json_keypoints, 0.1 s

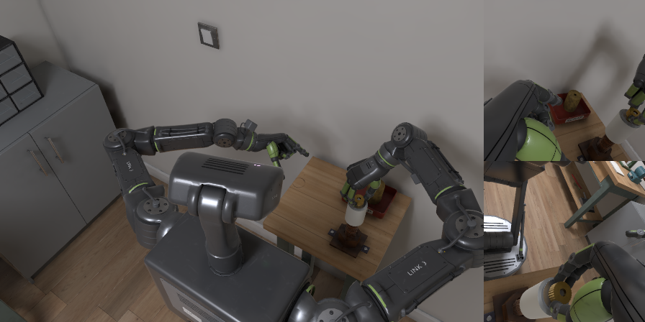R 461 -111 227, 1 -1 -100, -72 70 -1, 22, tips 14 28 124, 24 64 125, 7 65 125, -9 40 59, -21 40 53. L 452 91 263, -10 -78 -61, -99 13 0, 70, tips 15 12 123, 15 -102 125, 6 -44 74, -10 -40 66, -22 -39 60. Base. Camera -241 -273 1146, 52 42 -74, 57 -82 -7
{"right": {"points": [459.6, -110.1, 347.1, 475.7, -125.4, 227.3, 445.9, -96.4, 226.8], "thumb": [14.3, 28.1, 124.1], "index": [23.9, 63.9, 125.3], "middle": [6.5, 65.5, 124.9], "ring": [-9.5, 40.3, 58.7], "little": [-21.0, 39.6, 53.2]}, "left": {"points": [464.3, 185.3, 336.1, 407.4, 97.0, 262.5, 496.9, 85.2, 262.8], "thumb": [15.2, 12.4, 122.9], "index": [15.3, -102.1, 124.9], "middle": [6.1, -43.8, 73.8], "ring": [-9.6, -39.8, 66.2], "little": [-21.7, -39.1, 59.6]}, "base": [0.0, 0.0, 0.000]}

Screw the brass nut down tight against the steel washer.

{"right": {"points": [459.7, -111.5, 347.1, 465.4, -124.6, 227.2, 457.2, -98.8, 227.0], "thumb": [16.7, 47.4, 118.0], "index": [22.6, 54.4, 122.1], "middle": [6.1, 55.6, 121.2], "ring": [-9.5, 41.3, 57.4], "little": [-20.9, 40.5, 51.8]}, "left": {"points": [464.1, 185.4, 336.2, 407.1, 97.2, 262.5, 497.1, 85.4, 262.8], "thumb": [15.9, 11.9, 123.1], "index": [15.0, -105.5, 123.6], "middle": [6.1, -43.8, 73.9], "ring": [-9.7, -39.5, 65.8], "little": [-21.6, -39.3, 59.6]}, "base": [0.0, 0.1, 0.000]}
